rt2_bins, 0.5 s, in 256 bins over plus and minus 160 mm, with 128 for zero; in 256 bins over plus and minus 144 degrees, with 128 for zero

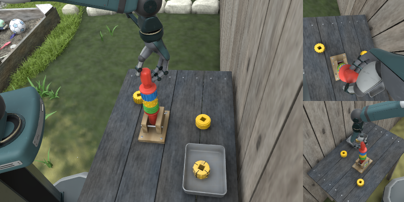R 534 25 1045, -58 -10 -81, 79 14 -59, 38, tips 15 20 124, 22 73 125, 4 74 125. Camera 481 -560 1533, 7 69 -72, 97 -22 -12

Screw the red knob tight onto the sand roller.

0 128 125 128 128 128 72 193 128 128 128 128 128 128 127 127 128
